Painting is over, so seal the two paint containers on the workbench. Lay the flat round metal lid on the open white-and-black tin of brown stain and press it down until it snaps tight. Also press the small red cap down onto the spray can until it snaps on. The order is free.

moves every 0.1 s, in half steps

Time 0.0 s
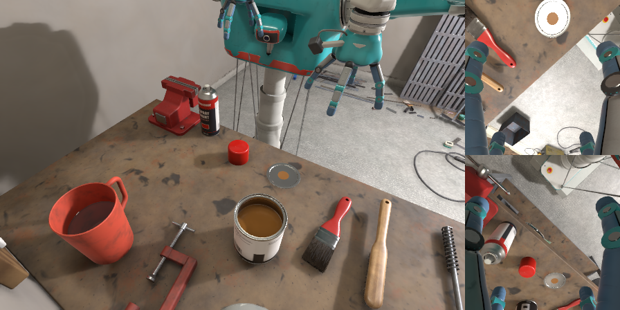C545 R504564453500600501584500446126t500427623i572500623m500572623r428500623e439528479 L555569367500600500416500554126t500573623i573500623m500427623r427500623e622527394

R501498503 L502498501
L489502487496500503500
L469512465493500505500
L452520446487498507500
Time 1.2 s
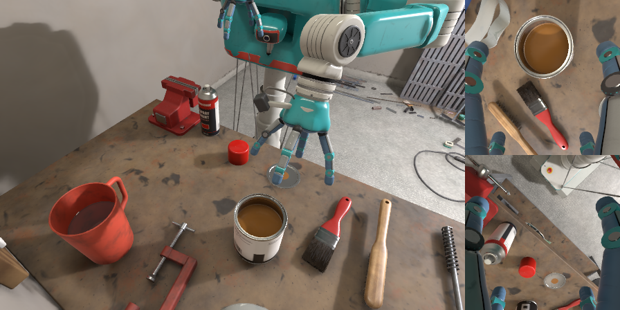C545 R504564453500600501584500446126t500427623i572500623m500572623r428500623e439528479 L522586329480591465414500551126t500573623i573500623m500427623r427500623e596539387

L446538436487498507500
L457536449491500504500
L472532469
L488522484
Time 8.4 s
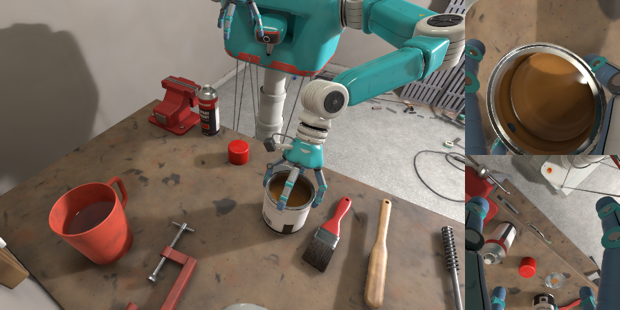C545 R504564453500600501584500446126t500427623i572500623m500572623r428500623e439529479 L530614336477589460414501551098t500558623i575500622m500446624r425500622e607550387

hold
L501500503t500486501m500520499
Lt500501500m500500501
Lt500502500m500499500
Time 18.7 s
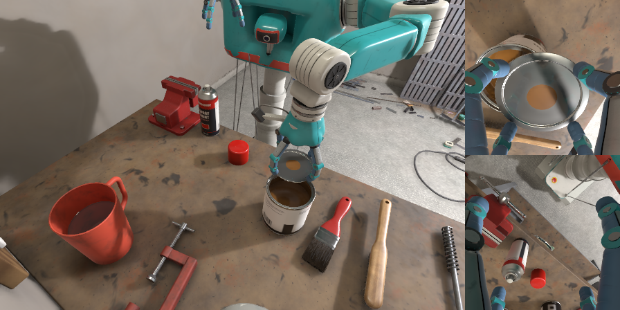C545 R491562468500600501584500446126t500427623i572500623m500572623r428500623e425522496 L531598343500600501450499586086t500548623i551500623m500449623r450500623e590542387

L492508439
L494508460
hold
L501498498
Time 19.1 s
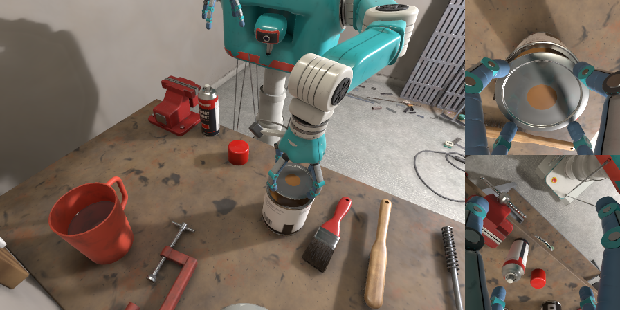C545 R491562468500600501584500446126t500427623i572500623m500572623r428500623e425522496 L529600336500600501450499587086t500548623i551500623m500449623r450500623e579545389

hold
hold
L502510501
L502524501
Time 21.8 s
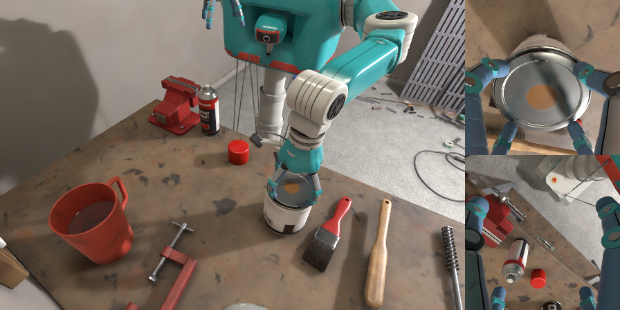C545 R491562468500600501584500446126t500427623i572500623m500572623r428500623e425522496 L530606336500600500450500587085t500548624i551500623m500449623r450500623e580548389

L499494502t500497502i482500500m500517500r518500500
Lt500512502i504500503m500495503r495500503
L501496503t500524500i519500501m500481501r480500501
Lt500525498i521500499m500479499r478500499
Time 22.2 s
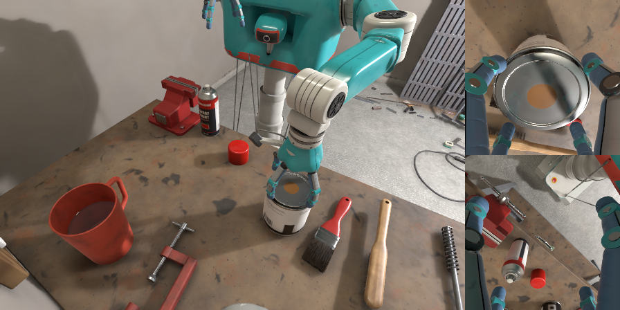C545 R491562468500600501584500446126t500427623i572500623m500572623r428500623e425522496 L529605336500600500450500587112t500564626i560500626m500439626r440500626e579548389

Lt500514497i519500497m500482497r478500495
L504496502t500506498i508500498r491500497
Lt500502499r497500499
L501496503t500500499m500499500
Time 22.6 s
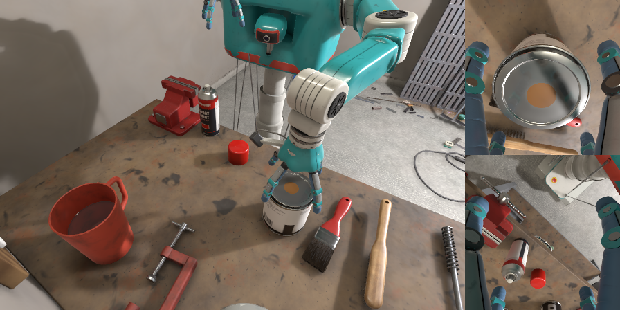C545 R491562468500600501584500446126t500427623i572500623m500572623r428500623e425522496 L530605336500600500450500587126t500574623i572500623m500427623r426500623e580548389

Lt500499501
Lt500499500
hold
L502498501497502501500
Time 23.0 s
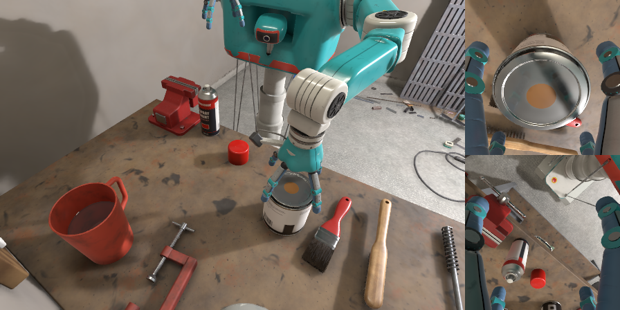C545 R491562468500600501584500446126t500427623i572500623m500572623r428500623e425522496 L530605336500600500450500587126t500573623i572500623m500427623r427500623e580548389

L501502503492508502500
L503508504487514507500
L505518503481518510500
L505528503478520511500
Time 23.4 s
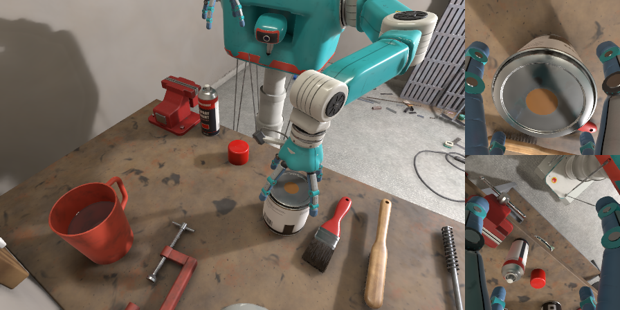C545 R491562468500600501584500446126t500427623i572500623m500572623r428500623e425522496 L530609336494599488460508591126t500573623i572500623m500427623r427500623e589548387

L503532504479522509500
L502532505480520507500
L503522504483514507500
L503514504488510505500
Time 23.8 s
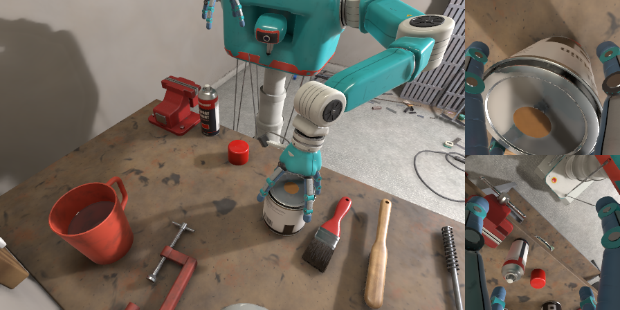C545 R491562468500600501584500446126t500427623i572500623m500572623r428500623e425522496 L530615336486596476471519594126t500573623i572500623m500427623r427500623e598550386

hold
hold
L500498500
hold
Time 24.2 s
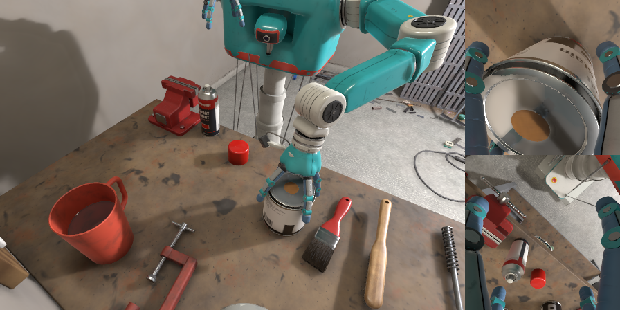C545 R491562468500600501584500446126t500427623i572500623m500572623r428500623e425522496 L530616336485596475472520594126t500573623i572500623m500427623r427500623e599551386

Lt500495500i496500500m500504500r505500500
Lt500487500i488500500m500512500r512500500
hold
Lt500490500i490500499m500510499r510500499
Lt500494500i505500499m500496499r511500499
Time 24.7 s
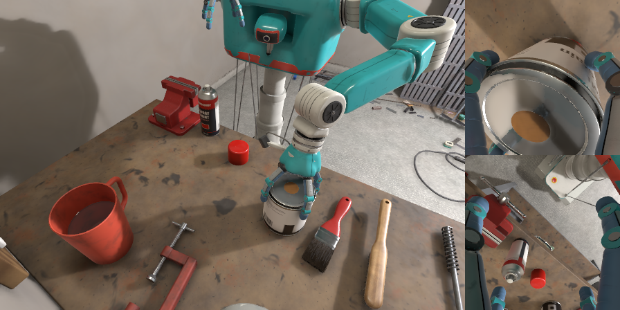C545 R491562468500600501584500446126t500427623i572500623m500572623r428500623e425522496 L530616336486596475472520594108t500560623i561500623m500439623r439500623e599551386

Lt500495500r510500500
Lt500502501i490500501m500509501r506500501
Lt500492502i472500501m500527501r520500501
Lt500481502i459500498m500541498r533500498
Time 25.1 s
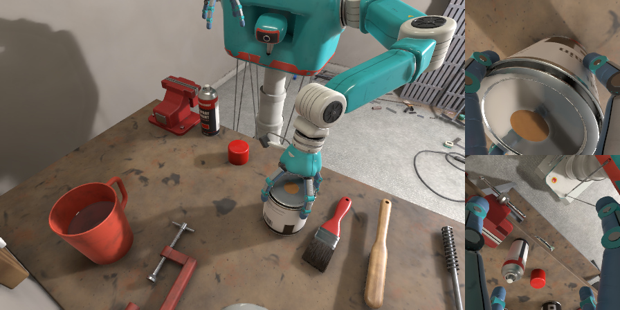C545 R491562468500600501584500446126t500427623i572500623m500572623r428500623e425522496 L530616336485596475472520594104t500559624i559500623m500441624r443500623e599551386

Lt500478501i462500497m500538497r538500496
hold
Lm500536496
hold
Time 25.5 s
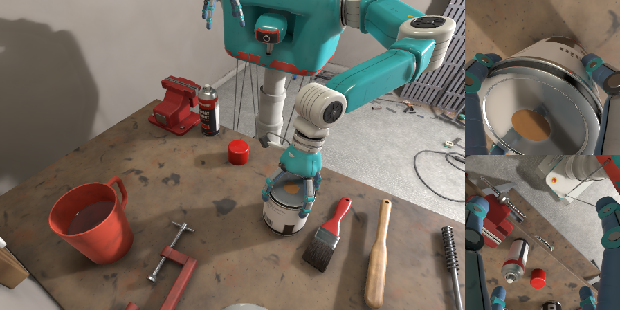C545 R491562468500600501584500446126t500427623i572500623m500572623r428500623e425522496 L530616336486596476473520594102t500558625i558500623m500443624r444500623e599551386

L501498503497500501500
hold
L501496503
L501490503500500500500
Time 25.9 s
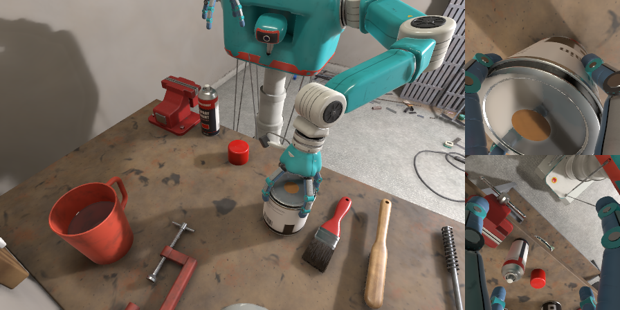C545 R491562468500600501584500446126t500427623i572500623m500572623r428500623e425522496 L530616336486596476473520594101t500557625i558500623m500443624r444500624e599551386

L499484502501500498500
L495480497501500498500i463501497m499536497r537501495
L490478490500500500500i463501497m499535497r537501495
L484480484500500500500i463501497m498535497r537501495
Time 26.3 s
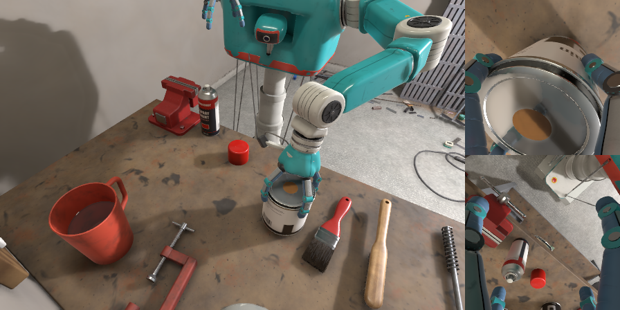C545 R491562468500600501584500446126t500427623i572500623m500572623r428500623e425522496 L529614335487597478473518595101t500557625i558500623m500443624r444500624e596551386

L477480480i463502497m498536497r537502495
L471484477i463502497m498536497r537502495
L470488475i465502497m498533497r537502495
L472492476i465502496m498532496r537502495
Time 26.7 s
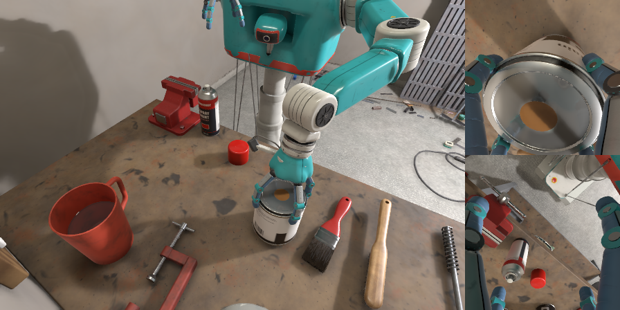C545 R491562468500600501584500446126t500427623i572500623m500572623r428500623e425522496 L523613330488597479473518595100t500558625i557500624m500445624r444500624e585552388

L473494478i465502496m497532496r537502495
L480500482i465503496m497531496r537503495
L488506489i465503496m497531496r537503495
L496512495i465504496m497531497r537503495
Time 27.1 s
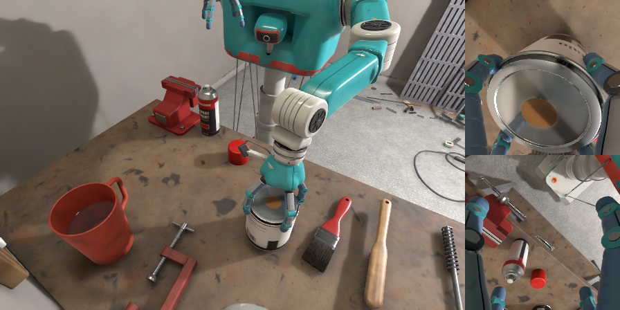C545 R491562468500600501584500446126t500427623i572500623m500572623r428500623e425522496 L519613326488597479473517595100t500559625i557500624m500446624r444500624e574554390

L497518496i465504496m497531497r537504495
Li465504496m496531497r537504495
Lt499478500i465505496m496531497r537505495
Li465505497m496531497r538505495
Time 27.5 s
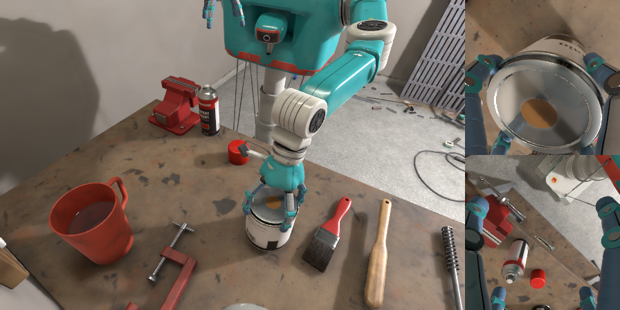C545 R491562469500600501584500446126t500427623i572500623m500572623r428500623e425522496 L519613326488597479474517595100t500559625i556500624m500446624r444500623e573554391

Lt499477500i466505497m496530497r538505495
L499520497t499483501i474503499m497523499r529503498
L500510500t500494501i491501501m499508501r510501501
L502500501t500501500i501500500m500499500r499500500
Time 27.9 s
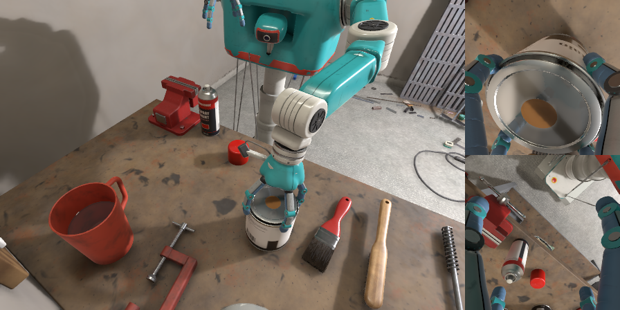C545 R491562469500600501584500446126t500427623i572500623m500572623r428500623e425522496 L519613326488597479474517595101t500559624i557500624m500445624r444500623e574554391

L502498501t500502500i502500500m500498500r498500500
Lt500503500i503500500m500497500r497500500
Lt500504500i504500501m500496501r497500501
L502496501t500511499i512500500m500487500r488500500
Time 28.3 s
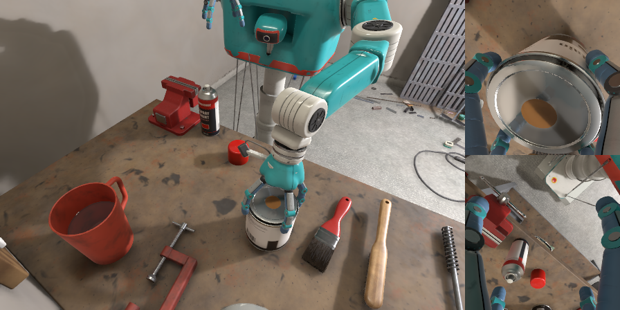C545 R491562468500600501584500446126t500427623i572500623m500572623r428500623e425522496 L518613326488597478473518595109t500563624i561500624m500441625r440500624e575554390

L504486502t500508500i511500500m500487499r488500500
L504470505t500507499i508500499
L505454507i503500499m500496498
L504444509t500501499m500498499r499500500
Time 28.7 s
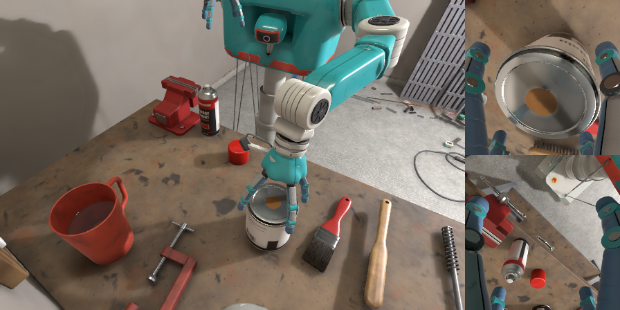C545 R491562468500600501584500446126t500427623i572500623m500572623r428500623e425522496 L519607327488597478473518595126t500573624i572500624m500429624r428500623e578550389

L503450506
L502460505
L503478504m500499500
L503490504
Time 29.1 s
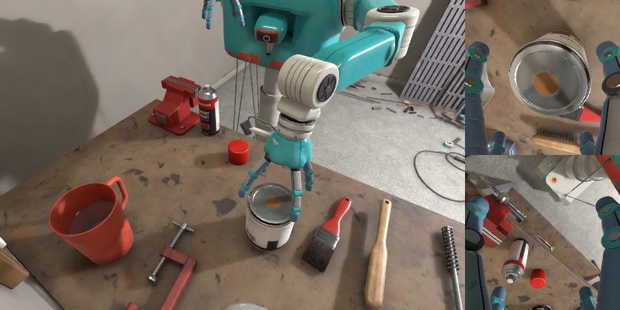C545 R491562468500600501584500446126t500427623i572500623m500572623r428500623e425522496 L519599327488597478473518595126t500573623i572500623m500428623r427500623e579546389

hold
hold
L494490524t500495500i496500500m500505500r504500500
L486486551t500487500i488500500m500512500r512500500
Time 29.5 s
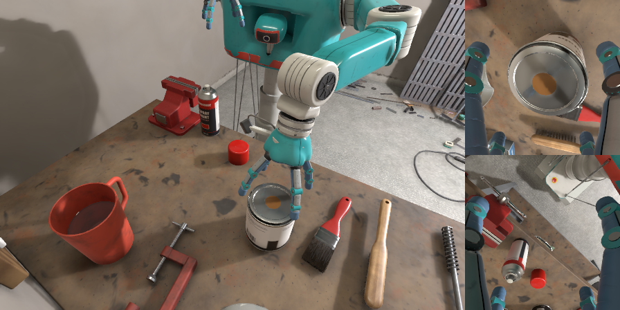C545 R491562468500600501584500446126t500427623i572500623m500572623r428500623e425522496 L519599329488597478473518595126t500572623i571500623m500428623r428500624e581545389

L480494574503500499500m500512500
L473506590508500498500t500490500i490500500m500511500r510500500
L470514597513500493500t500494500i490500500m500511500r510500500
L469520595514500492500t500495500i489500500m500511500r511500500
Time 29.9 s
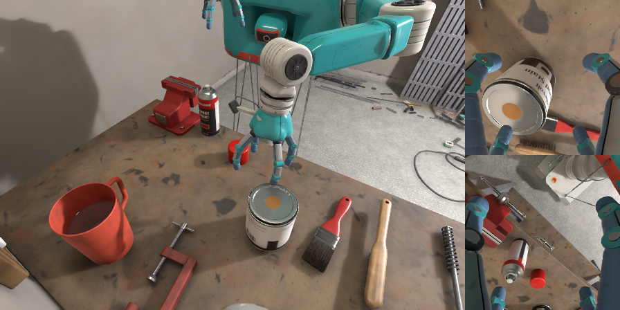C545 R491562468500600501584500446126t500427623i572500623m500572623r428500623e425522496 L513600348490598483474514595102t500558623i558500624m500443623r442500624e585543388

L471524596516500491500t500495500i496500500m500504500
L471526596516500491500t500495500i496500500m500504500r503500500
L472528594516500491500t500500501i497500500m500503500r502500500
L473532592515500492500t500495501i484500499m500517499r514500499e467512507
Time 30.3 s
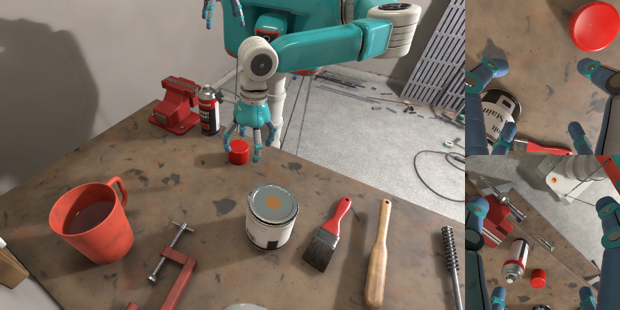C545 R491562468500600501584500446126t500427623i572500623m500572623r428500623e425522496 L507606369497600494474505597090t500553624i551500624m500449623r449500624e579545389

L473534588510500494500t500497500i498500500m500501500r502500500e473510508
L476534578506500497500t500496499i496500499m500503499r504500499
L484534559t500499499i506500500m500493500r495500500
L492530536r496500500
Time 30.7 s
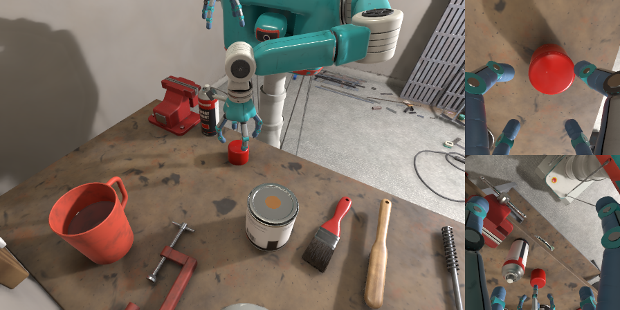C545 R491562468500600501584500446126t500427623i572500623m500572623r428500623e425521496 L502614386500600500474500597081t500549623i545500623m500455623r455500623e573548391

L496516516
hold
hold
hold
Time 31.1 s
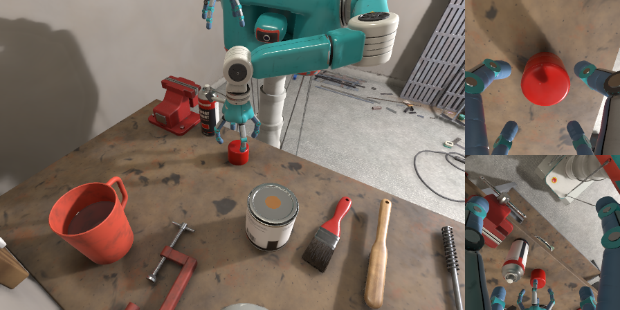C545 R491562468500600501584500446126t500427623i572500623m500572623r428500623e425521496 L501616388500600500474500597085t500549623i549500623m500451623r451500623e573550391

L503520504
L506544506
L505550503
L504544502
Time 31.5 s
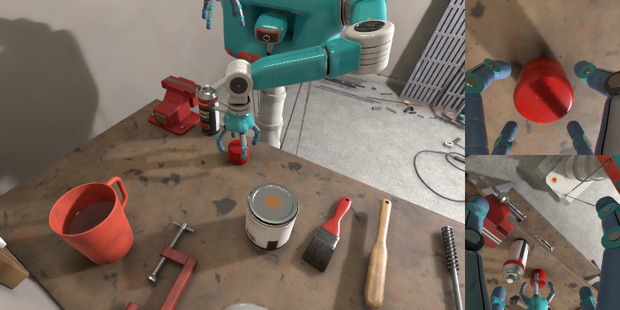C545 R491562468500600501584500446126t500427623i572500623m500572623r428500623e425521496 L502626388500600500474500597085t500549623i549500623m500451623r451500623e573554391

L504532502
L502520501
hold
hold
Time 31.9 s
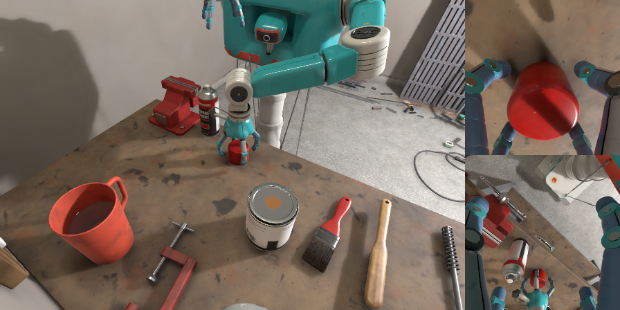C545 R491562468500600501584500446126t500427623i572500623m500572623r428500623e425521496 L502630388500600500474500597085t500549623i549500623m500451623r451500623e572557391

hold
Lt500491500i492500500m500508500r508500500
Lt500488500i488500500m500512500r511500500
Lt500488500i488500500m500512500r512500500
Lt500488500i488500500m500512500r512500500
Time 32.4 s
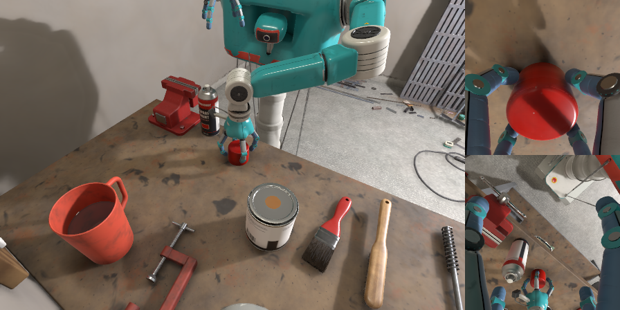C545 R491562468500600501584500446126t500427623i572500623m500572623r428500623e425521496 L502630388500600500474500597064t500538623i539500623m500461623r461500624e572557391

Lt500488500i488500500m500512500r512500500
Lt500496499i493500499m500507499r507500499
Lt500486495i479500493m500521493r521500493
Lt500477490i466500485m500534485r534500485
Lt500474489i463500483m500537483r537500483
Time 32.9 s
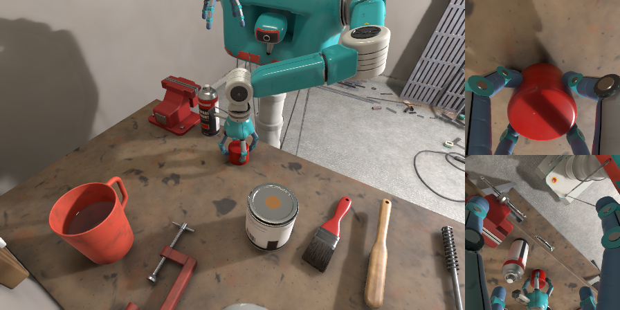C545 R491562468500600501584500446126t500427623i572500623m500572623r428500623e425521496 L502630388500600500474500597057t500534623i535500623m500464623r465500623e572557391

L501498503r535500484
Li465500484m500535484
Lt500477491m500534485
hold
L502488501
L501472503
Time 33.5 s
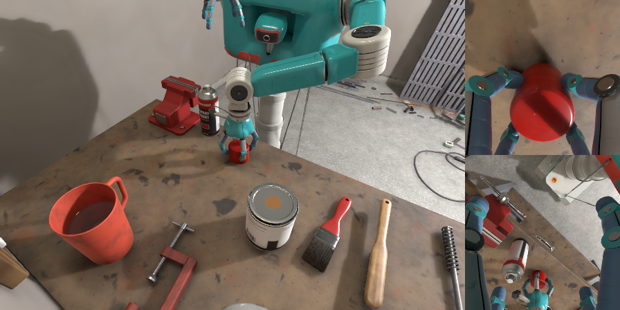C545 R491562468500600501584500446126t500427623i572500623m500572623r428500623e425521496 L502629388500600500474500597055t500533622i534500623m500465623r465500623e572557391

L498450504
L497430505
L495414509
L492402514
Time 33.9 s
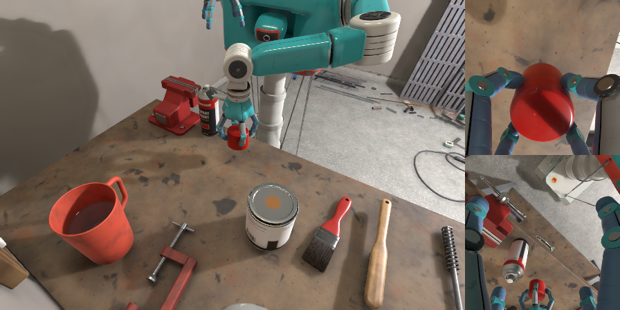C545 R491562468500600501584500446126t500427623i572500623m500572623r428500623e425521496 L501613389500600500474500597055t500533622i534500623m500465623r465500623e573549391

L486396522
L479398530
L472404539
L462412550
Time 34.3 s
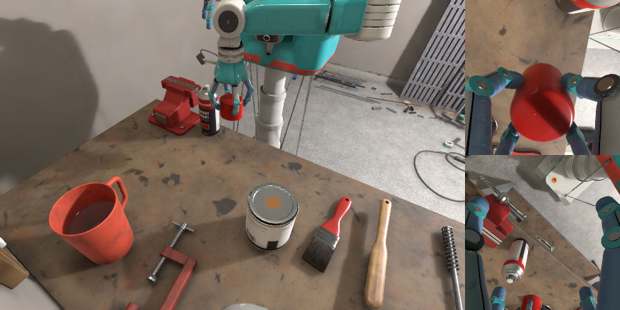C545 R491562468500600501584500446126t500427623i572500623m500572623r428500623e425521496 L495591397500600500474500597055t500533622i534500623m500465623r465500623e570538393

L455426562
L447440572
L443460576
L443480576
